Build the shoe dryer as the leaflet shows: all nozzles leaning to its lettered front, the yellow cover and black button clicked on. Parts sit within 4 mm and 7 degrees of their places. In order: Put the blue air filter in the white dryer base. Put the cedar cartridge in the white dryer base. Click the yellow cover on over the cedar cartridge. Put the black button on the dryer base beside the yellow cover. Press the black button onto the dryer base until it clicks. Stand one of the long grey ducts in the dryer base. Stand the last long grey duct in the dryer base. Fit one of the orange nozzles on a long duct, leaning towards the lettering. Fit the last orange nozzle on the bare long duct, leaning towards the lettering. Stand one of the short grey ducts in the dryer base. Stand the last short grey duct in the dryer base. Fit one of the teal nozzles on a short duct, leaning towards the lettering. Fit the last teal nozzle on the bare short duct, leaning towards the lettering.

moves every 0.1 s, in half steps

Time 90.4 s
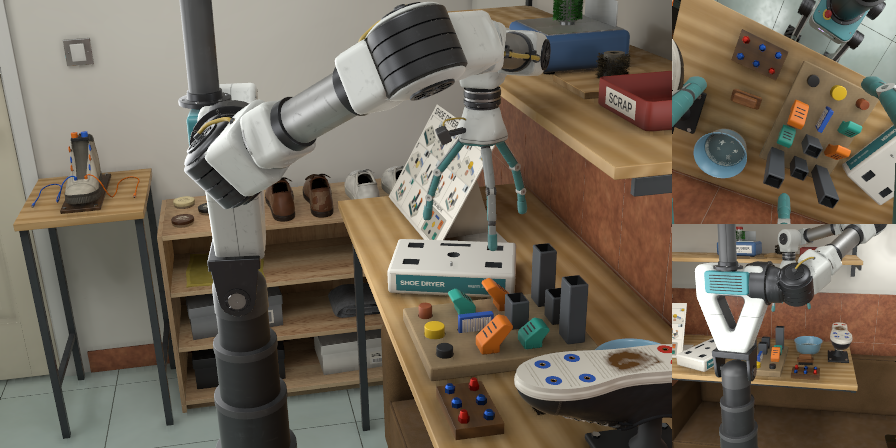C522 R554642586500600500496500600175t500404700i583548700m417548700e521552506

R497498502
hold
R498498501500496500500
R497496499500490500500
R498496497503482501500
R498494494503474501500e499526474
R499494491506466501500
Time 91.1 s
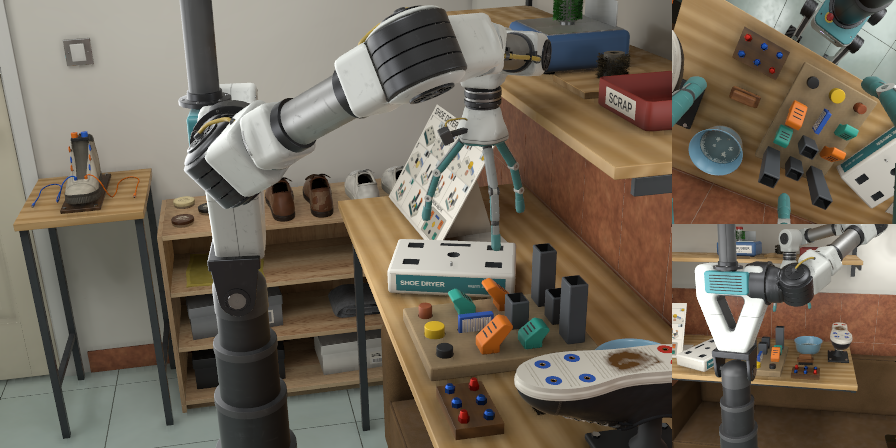C522 R554642586499600501488499599175t500404700i583548700m417548700e520553505

R500494486506456501500e500542464
R499494481506450501500e496546459
R500494476506442498500e493552454
R501492470506436498500e491556451
R504492463508432497500e486560447
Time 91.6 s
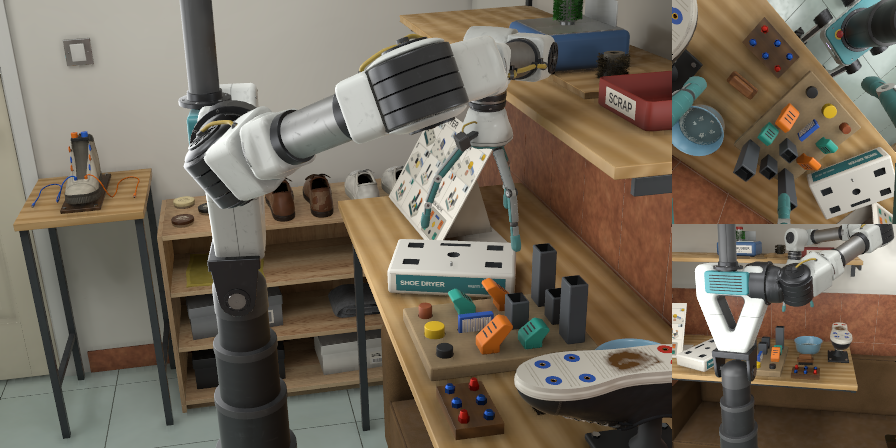C522 R555641582498600505455495589175t500404700i583548700m417548700e520561497

R504492456507428495500e482562445
R506494448507424493500e477570441
R505494441507422493500e471570440
R504494432506420491500e464568440
R504496425504420492500e459568441
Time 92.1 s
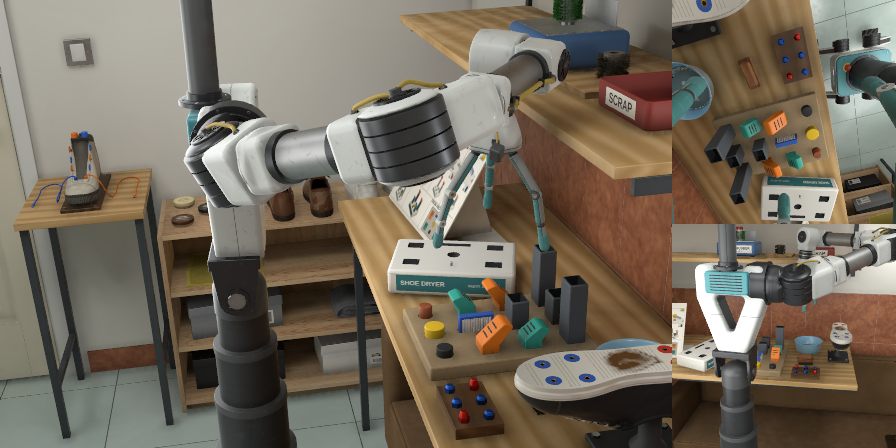C522 R556640572498600509417493556175t500404700i583548700m417548700e516574487

R504498417503420491500e453564442
R501498412500420490500e449564443
R499500406499422488500e444560446
R494500402498424489500e441558448
R492500399496426491500e438552452
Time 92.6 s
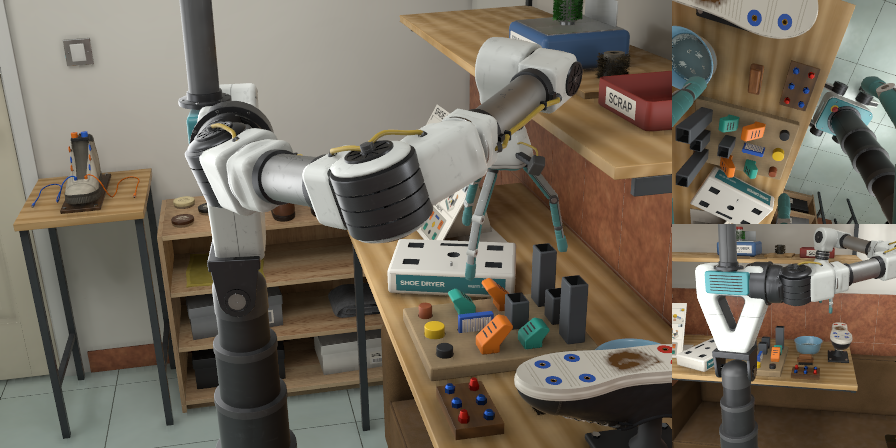C522 R557640554500599511400499506175t500404700i583548700m417548700e506586476

R487500400494430492500e439550457
R483500400493434493500e437540461
R481500404491438494500e435534462
R479498408489442495500e439528467
R477498414491448497500e441526470
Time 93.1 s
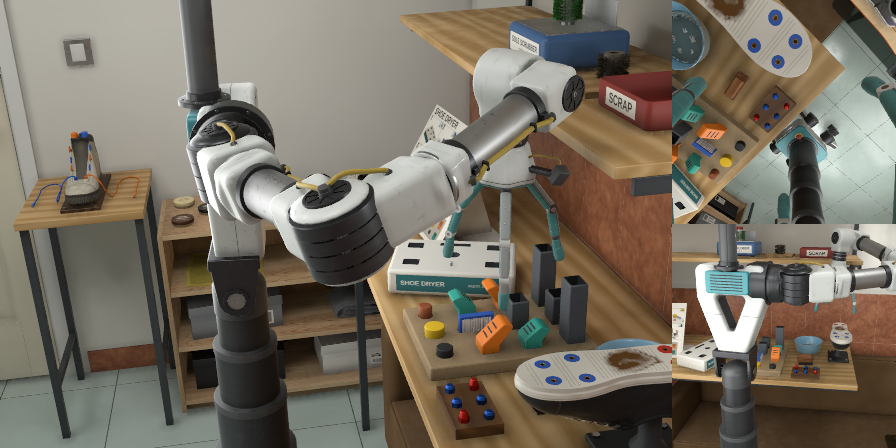C522 R555641534501600507407503462175t500404700i583548700m417548700e495593469

R478498421492452498500e446524474
R476496429492458498500
R478496440493464500500
R479496451493472500500
R483496461494478502500
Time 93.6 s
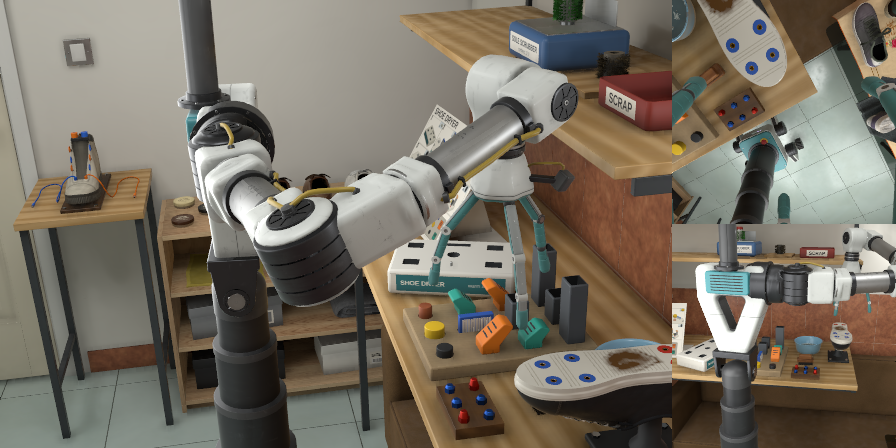C522 R551641520500600502422502438175t500404700i583548700m417548700e486596465

R486496473496484501500
R492496484
hold
hold
hold
hold
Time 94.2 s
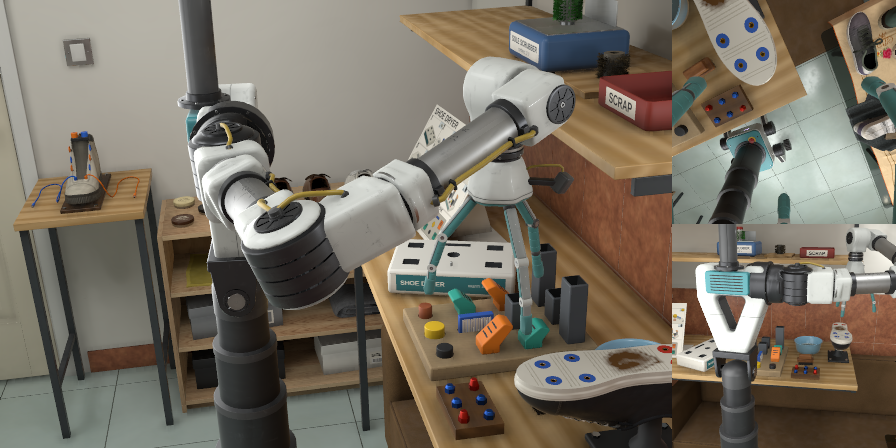C522 R549641516500600500426500433175t500404700i583548700m417548700e483596464

hold
R496496505
R495494506
hold
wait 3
R498502504e498512497
